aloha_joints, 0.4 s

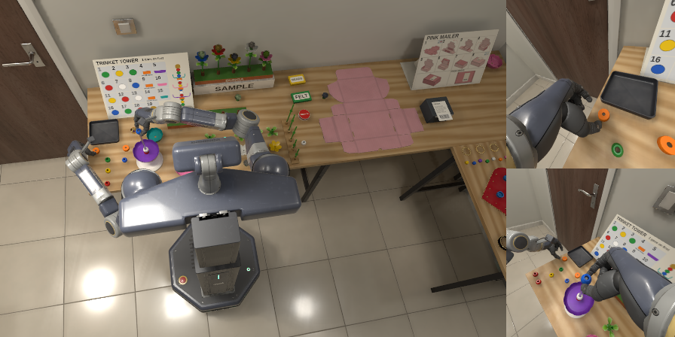R joints -9 72 -65 82 49 -70 61, 429 241 290, -20 37 -91, 87 50 0, 10, tips 16 28 125, 16 61 126, 7 44 68, -10 42 60, -21 40 55. L joints 85 30 -55 78 37 -53 19, 490 507 58, 30 -30 -91, -70 -71 0, 29, tips 15 -17 125, 15 -77 125, 6 -43 74, -10 -40 66, -22 -39 59. Torso joints 591. Base. Camera -390 35 1685, 38 -15 -91, -17 -98 8
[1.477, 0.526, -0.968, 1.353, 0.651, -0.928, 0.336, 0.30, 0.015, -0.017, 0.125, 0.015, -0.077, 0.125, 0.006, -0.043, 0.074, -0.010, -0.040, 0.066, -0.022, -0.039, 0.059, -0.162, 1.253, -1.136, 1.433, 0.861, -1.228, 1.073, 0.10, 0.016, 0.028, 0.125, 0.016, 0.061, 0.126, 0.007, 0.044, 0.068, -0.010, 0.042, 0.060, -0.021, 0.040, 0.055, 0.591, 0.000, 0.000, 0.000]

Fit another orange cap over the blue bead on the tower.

[1.450, 0.505, -0.977, 1.302, 0.635, -0.865, 0.334, 0.30, 0.015, -0.016, 0.125, 0.015, -0.077, 0.125, 0.006, -0.043, 0.074, -0.010, -0.040, 0.065, -0.021, -0.039, 0.058, -0.140, 1.178, -1.202, 1.430, 0.806, -1.145, 1.080, 0.00, 0.017, 0.034, 0.124, 0.016, 0.055, 0.125, 0.007, 0.044, 0.067, -0.010, 0.042, 0.059, -0.021, 0.040, 0.054, 0.591, 0.000, 0.000, 0.000]
